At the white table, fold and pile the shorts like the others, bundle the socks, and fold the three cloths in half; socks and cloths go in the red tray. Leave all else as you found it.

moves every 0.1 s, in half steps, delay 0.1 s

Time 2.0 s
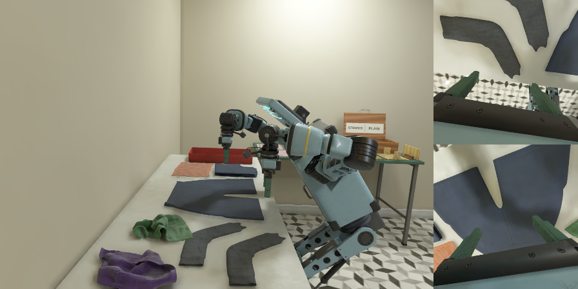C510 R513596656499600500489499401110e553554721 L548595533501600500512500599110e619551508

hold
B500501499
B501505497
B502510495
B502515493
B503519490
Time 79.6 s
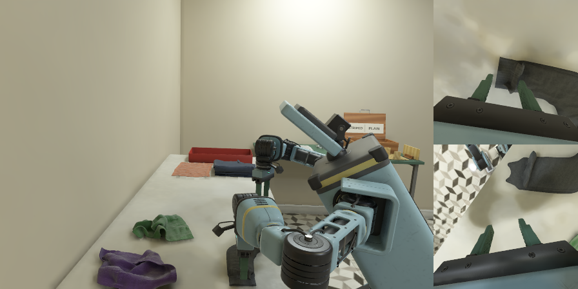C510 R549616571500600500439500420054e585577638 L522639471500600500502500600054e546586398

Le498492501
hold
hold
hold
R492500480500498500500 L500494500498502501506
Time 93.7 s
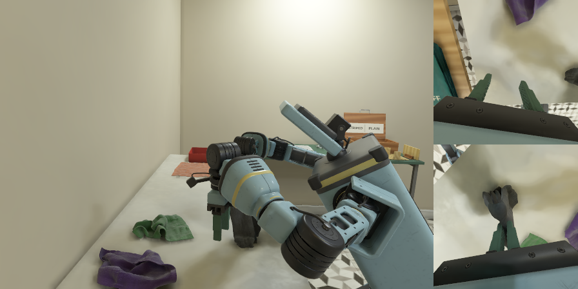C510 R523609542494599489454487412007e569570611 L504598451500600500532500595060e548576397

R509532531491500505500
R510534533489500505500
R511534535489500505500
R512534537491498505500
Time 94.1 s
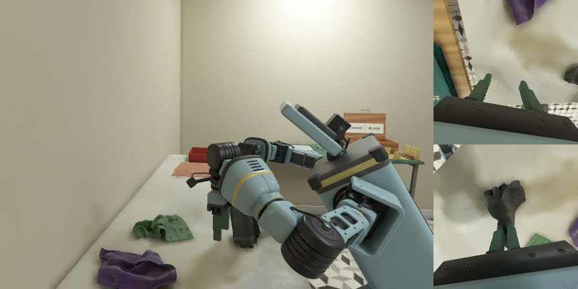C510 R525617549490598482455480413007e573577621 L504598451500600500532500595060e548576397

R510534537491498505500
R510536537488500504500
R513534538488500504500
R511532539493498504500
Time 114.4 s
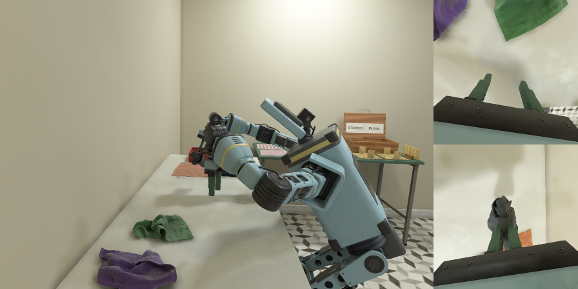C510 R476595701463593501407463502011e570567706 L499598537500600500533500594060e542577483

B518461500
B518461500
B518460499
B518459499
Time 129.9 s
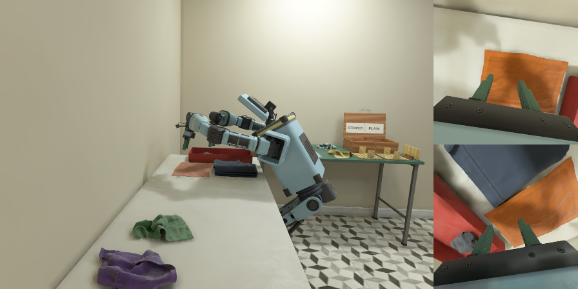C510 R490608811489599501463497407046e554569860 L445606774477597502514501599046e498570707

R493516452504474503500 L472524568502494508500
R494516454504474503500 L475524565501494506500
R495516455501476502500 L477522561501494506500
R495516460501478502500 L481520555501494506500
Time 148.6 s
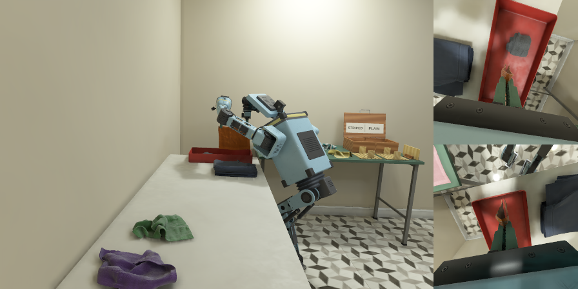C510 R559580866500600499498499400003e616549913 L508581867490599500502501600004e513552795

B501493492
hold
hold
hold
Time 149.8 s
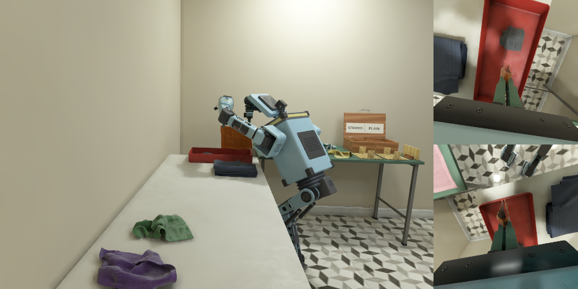C510 R563580871500600500495500400003e621549916 L512581873490599500505500600004e514552801

hold
hold
hold
hold
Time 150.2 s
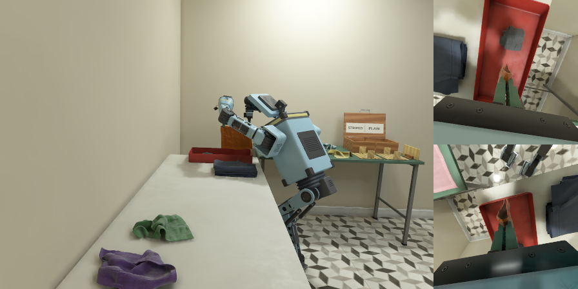C510 R563580871500600500495500400003e621549916 L512581873490599500505500600004e514552801

hold
hold
hold
hold
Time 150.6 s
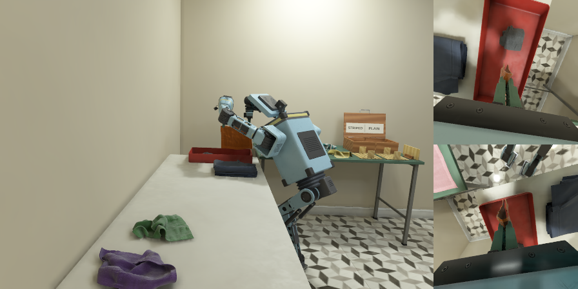C510 R563580871500600500495500400003e621549916 L512581873490599500505500600004e514552801

hold
hold
hold
hold
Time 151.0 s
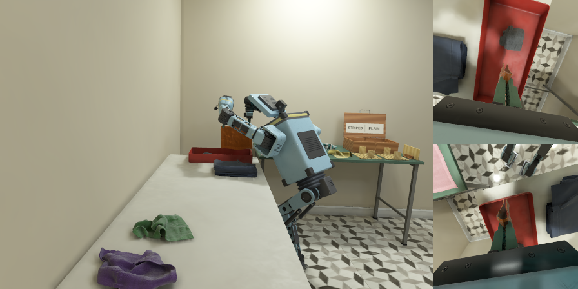C510 R563580871500600500495500400003e621549916 L512581873490599500505500600004e514552801

hold
hold
hold
hold
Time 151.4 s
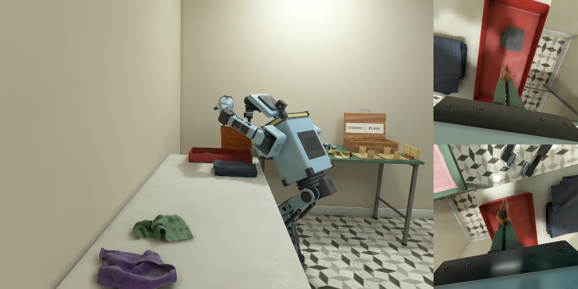C510 R563580871500600500495500400003e621549916 L512581874490599500505500600004e514552801

hold
R496504509 L496504509
R491510518502500499500 L490510516502500499500
R490514523 L489514522
R489514526 L489514522502498499500
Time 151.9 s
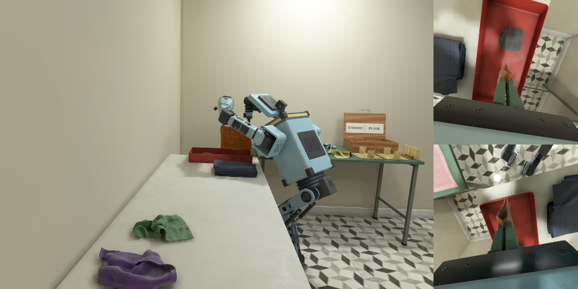C510 R562581873500600500496500400003e621550916 L511581875490600501505500600004e515552803

R490514528503498501500 L488516524502498499500
R490518528 L489518526
R489522531 L490520530504500498500
R491522534503500501500 L491522531504498498500
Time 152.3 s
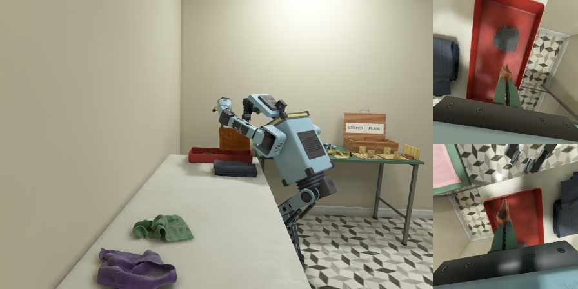C510 R560585879500600501497501400003e621553918 L509585881491600501504499600004e516554807

R493524535 L491524531504498498500
R495524534504500500500 L494526532
R497526533 L497526533504500498500
R499526532504500500500 L499526532504500500500
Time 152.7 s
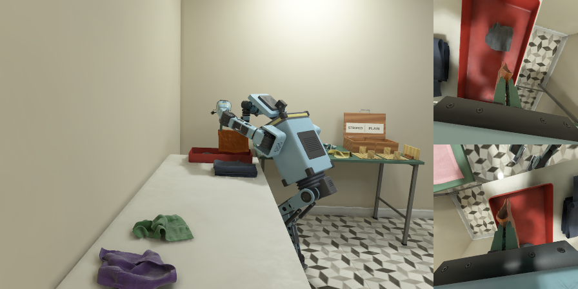C510 R558590886500600503497503400003e622556921 L507590888493600504503497600004e517557812

R501526529504500500500 L499526530504500500500
R500524527504500500500 L500524527504500500500
R501522524504500500500 L501522524504500500500
R503522523 L500522522
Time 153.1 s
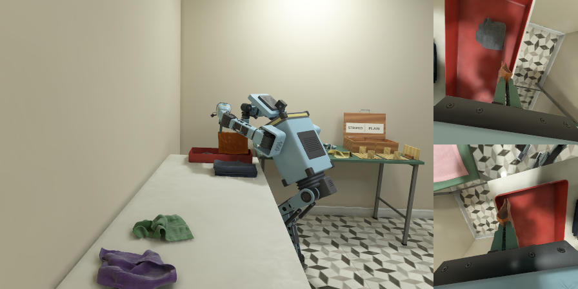C510 R558596893500600506497506400003e624559924 L507596894493600507503494600004e519561817

R502520521502500499500 L502520521503500501500
R502520517502500499500 L503520519503500501500
R501522506504500500500e504500503 L501522506503500501500
R500524496 L499524494
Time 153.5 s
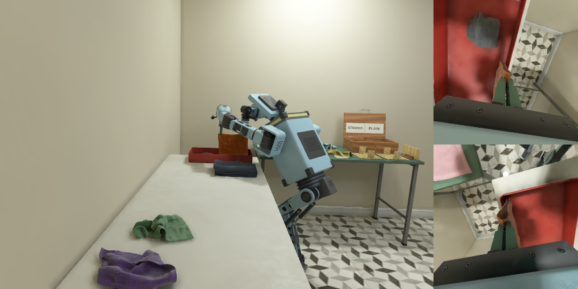C510 R558600897500600508497508400003e625562926 L507600899493599509503491600004e520563820

R499526489 L499526489504500498500
R500528487502500499500 L499528489
R500528487 L500528487502500499500
R501526484503500501500 L500526482
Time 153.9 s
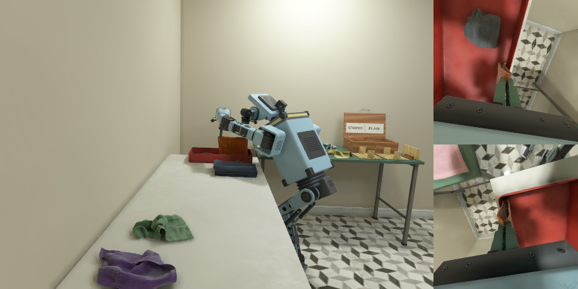C510 R558606896501599510497510401003e625563926 L507606897494599510503490599004e516566816

R500526478 L500526478503500501500
R500528473 L499528476
R499530471502500499500 L499530471
R500530469 L499530467502500499500
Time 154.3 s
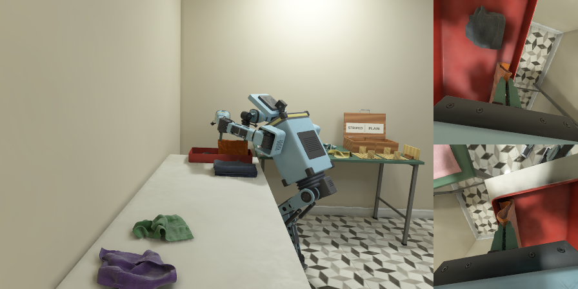C510 R558612891500599511497511401003e623565926 L507612893493599512503488599004e512569810

R501530466 L498530465
R500532462503500501500 L499532462502500499500e481510458
R500532460 L498532461e483508457
R500532460502500499500 L498532461503500501500
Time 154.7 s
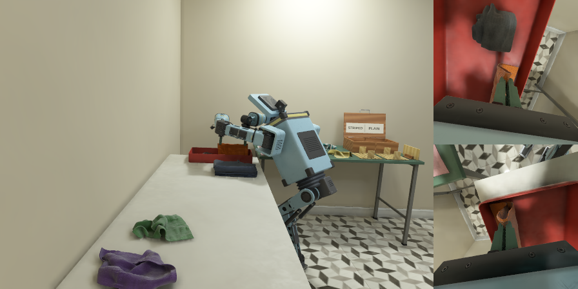C510 R558619884500599513497513401003e619568923 L507619885494599513503487599004e508572802

R499534462 L498534461
R499534462502500499500 L499532462
R500534464 L500534464
R500532464 L498534465
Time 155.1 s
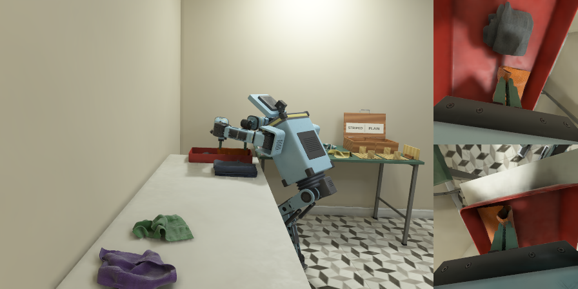C510 R557626875501599514497514401003e614572919 L507626877493599514502486599004e504575792

R501532466 L499532467
R501530468 L499530467
R500528469 L500528469
R499528471e484508481 L498528470
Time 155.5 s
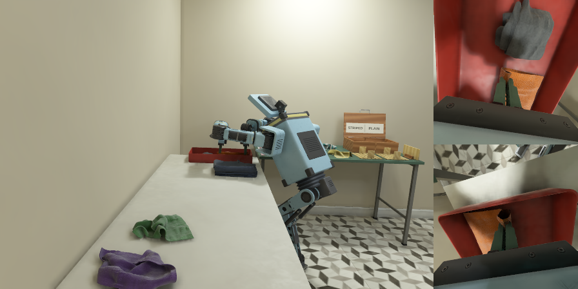C510 R557633868501599514498514401003e610575916 L506633869493599514503486599004e502578785

R500526473 L498526474
R501522475 L499524476
R501522475 L501524475
R500520478 L497520477
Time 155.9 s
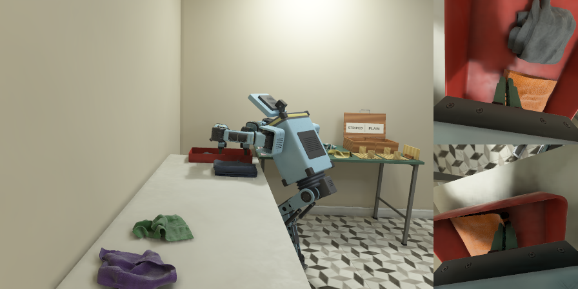C510 R557639861501599514498514401003e606577912 L506639863493599514503486599004e501581779

R501520479 L498520479
R500518482 L499518480
R501510488 L501510488
R500504496
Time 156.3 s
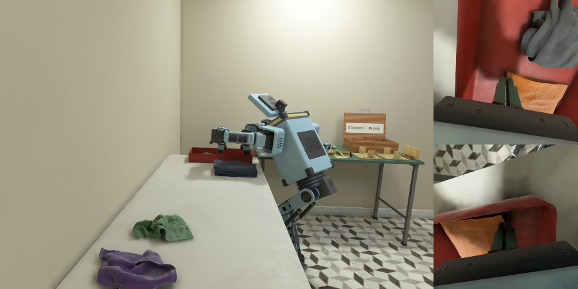C510 R557643857501599514497514401003e604580909 L506644858493599514503486599004e501583775

hold
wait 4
L497502499
hold
hold
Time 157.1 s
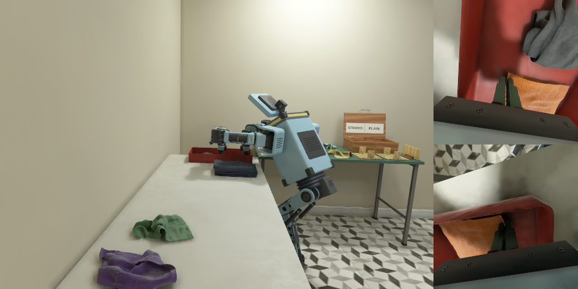C510 R557644856501599514497514401003e604580909 L506644858493599514502486599004e501583774

hold
R501500497496500500510 L499498498496500500506
R500500496494500501522 L499498494493500499521
R501498493491500500500 L499498494491500500500
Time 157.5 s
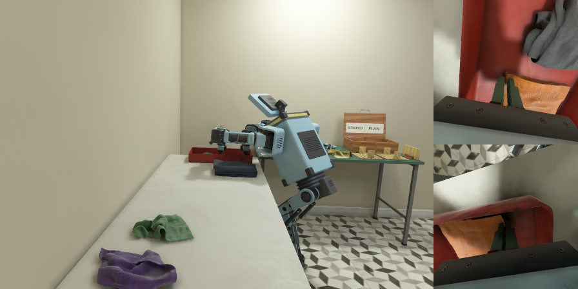C510 R557644856500599512497512401010e604580909 L506644857493599512502488599015e501583775

R501496493489500501519 L501498493489500501513
R499498494489500501500 L502496495489500501500
R500496496491500500500 L500494496491500500500
R500478496493500499500 L498478496494500501500
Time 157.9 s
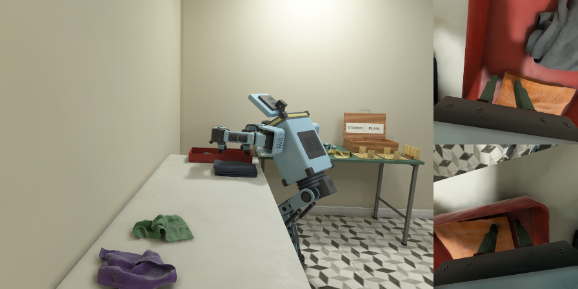C510 R557643855500600505498505400036e605582911 L506643856493600505502495600036e501582777

R499458498 L499458498496500500500
R498444501497500499500 L502442499496500500500
R501436502496502500500 L500436500
R501428502 L499430503497500499500e506464508
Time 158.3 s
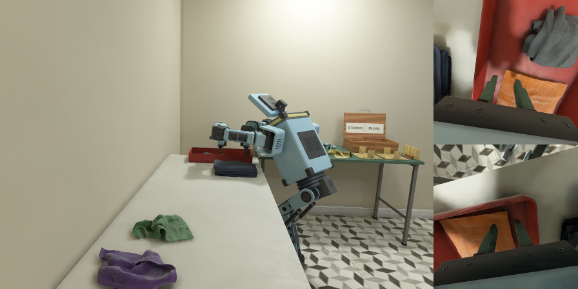C510 R557634854500600501497501400036e606579912 L506633856493600502503499600036e502578778

R500422504 L501422506e507458510
R499420507 L502418508
R499420512 L501418511
R500428513 L500428513
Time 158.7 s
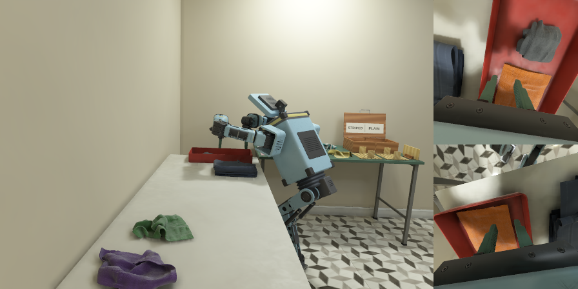C510 R557616856500600501497501400036e608570912 L506616857493600501503499600036e503570780

R499436516 L499436516
R499444516e512470501 L501444515
R500452513e511472499 L500452513
R501472506e506484499 L499472507
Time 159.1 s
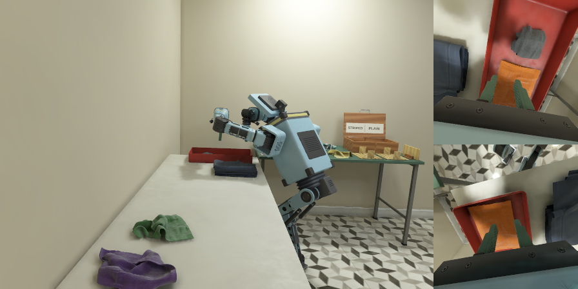C510 R557603859500600501497501400036e610563912 L506603860493600501503499600036e505564784

Re502494499
R498500501 L500500500
hold
R500500500
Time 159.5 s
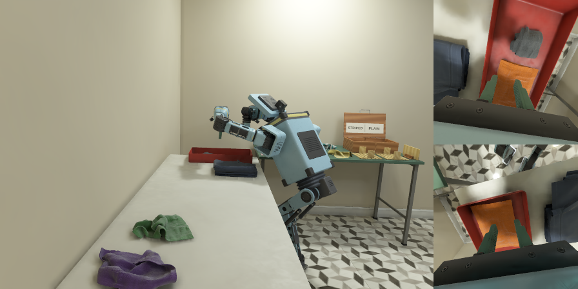C510 R557600859500600501497501400036e611561912 L506600861493600501503500600036e506563786

hold
B500501500
B499503502
B497506504
B495509506
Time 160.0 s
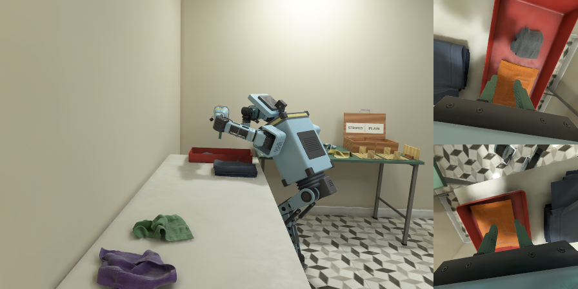C510 R556600859500600501497501400036e610561911 L506601860493600501502500600036e505563785

B494512507
B493515509
B492518511
B491521512
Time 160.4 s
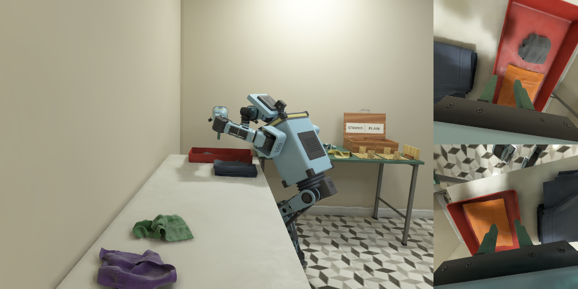C510 R553600850500600501500501400036e606561905 L502601850493600500500500600036e504563777

B489524514
B488526515
B487528517
B486530518
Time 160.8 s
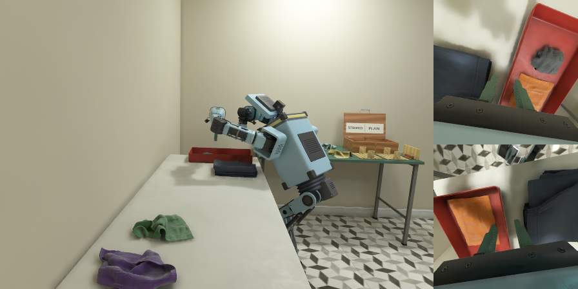C510 R547600835500600501504501400036e598561893 L496601833493600500496500600036e502563760

B485532519
B484534520
B483534521
B483536522
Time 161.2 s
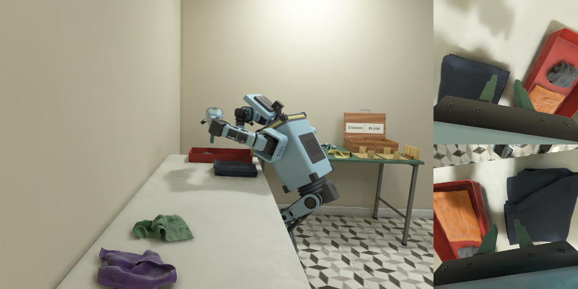C510 R540600814500600501510501401036e588561876 L490601809493600500490500599036e499563738

B483537522
B482538523
B481539524
B481539523
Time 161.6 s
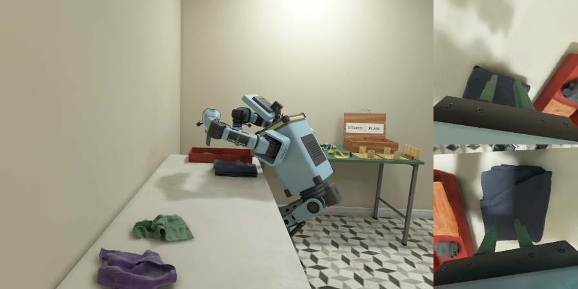C510 R534601790500600501517501401036e578561855 L484601781493600499483500598036e498563711

B482538523
B482538523
B482538523
B482537522
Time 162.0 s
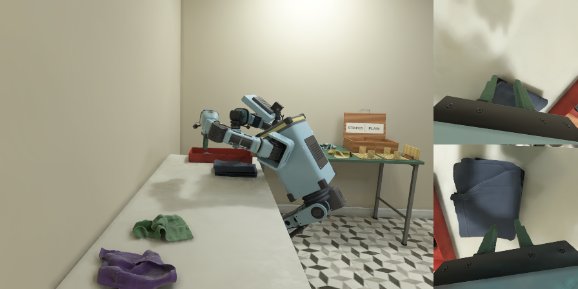C510 R529601764500600501524501403036e568561832 L480601752493600499476500597036e500563683

B483536522
B484535521
B484533520
B485531519
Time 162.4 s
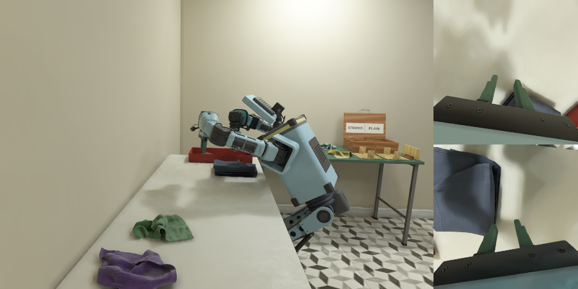C510 R527600740500600501530501405036e561561810 L479601724493600498469499595036e502563657

B486530518
B487528517
B488525515
B490523513
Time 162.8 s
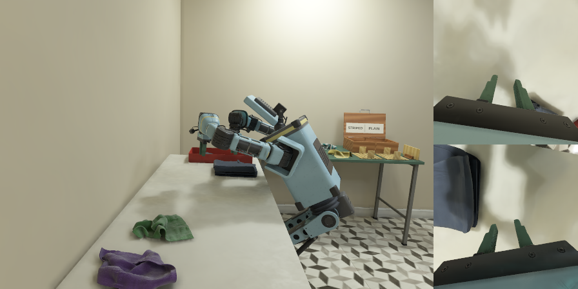C510 R526600720500600501535501406036e556561792 L479601702493600498464499593036e506563635

B491520512
B492517511
B493515509
B495512507
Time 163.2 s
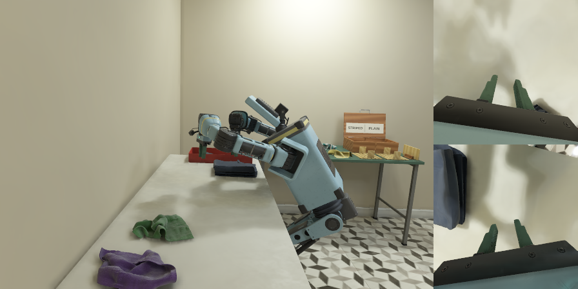C510 R526600708500600501539501408036e553561779 L479601688493600498461499592036e509563621

B496509505
B497505503
hold
B500502501
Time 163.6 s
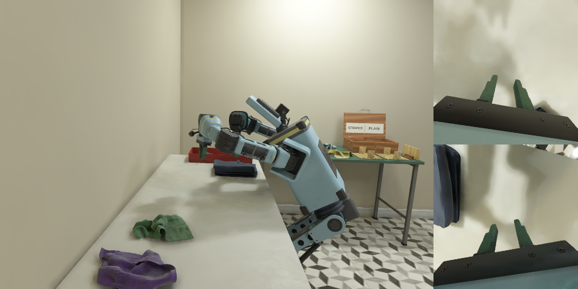C510 R526600702500600501540501408036e552561773 L480601682493600498460499592036e511563614

B500504502
R499502498499500498500 B500506504
B500509505
B501512506
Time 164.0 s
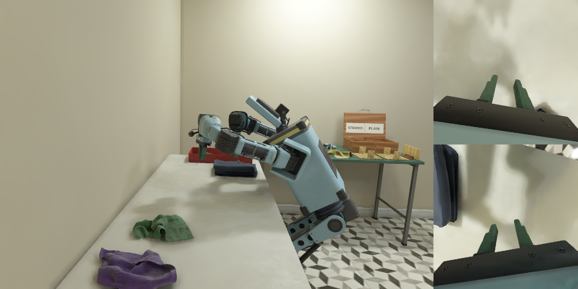C510 R525601700500600500541500409036e551561772 L479601679493600498459500591036e511563612

B501515508
B500517510
L499500498 B500520511
B500522512
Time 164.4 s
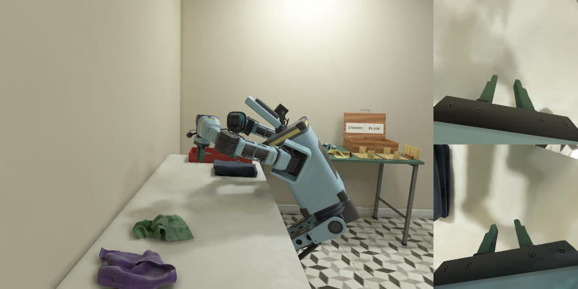C510 R523601691500600500543500410036e547561764 L477601669494600497457500590036e511563604

B501525513
B501527514
B500528515
B500530516
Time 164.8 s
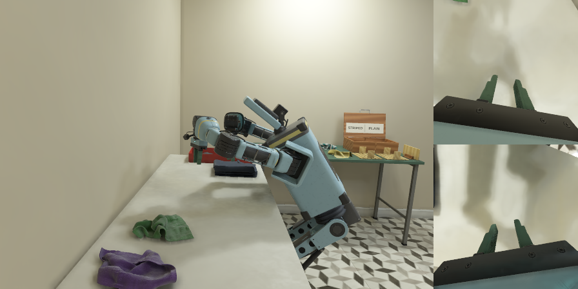C510 R519601676500600500547500412036e540561751 L474601652494600497453500588036e511563589

B501532517
B501534518
B500535519
B500536520
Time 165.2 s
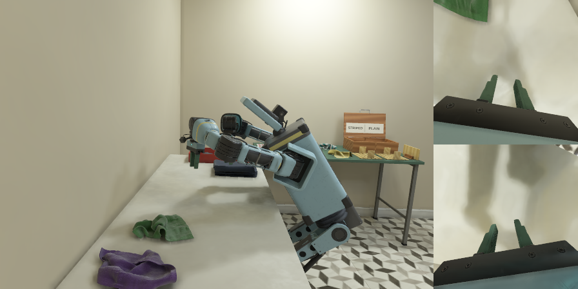C510 R515601657500600500551500414036e533561733 L471601631494600497448500586036e511563570

R502498499 B500537520
B501539521
B501539521
B500539521
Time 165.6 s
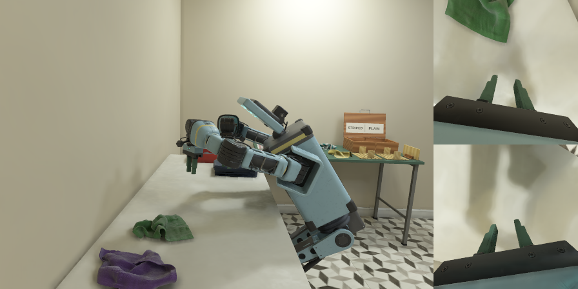C510 R512600634500600500557500418036e525561711 L470600605494600497443499582036e514563547

B500539522
B500539521
B501539521
B501539521
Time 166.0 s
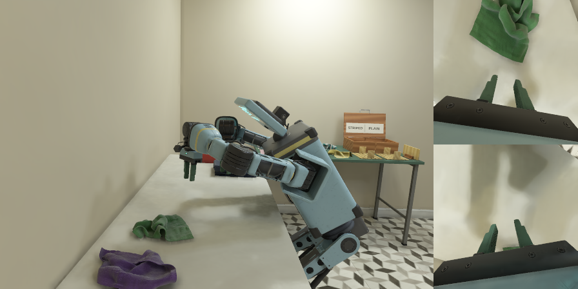C510 R510600611500600500562500421036e518561688 L470600579494600496438499578036e517563524

B500538521
B500538520
B500537520
B501535519
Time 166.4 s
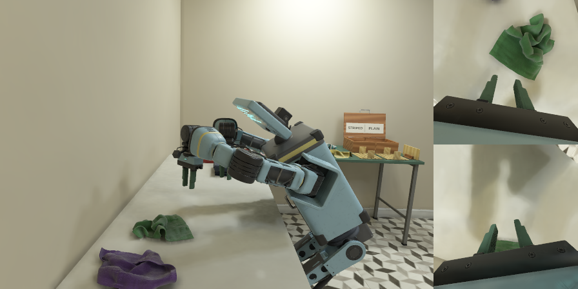C510 R510600587500600500567500426036e513561665 L472600553494600496433499574036e523563501

B501534518
B500532517
B500530517
B501528516
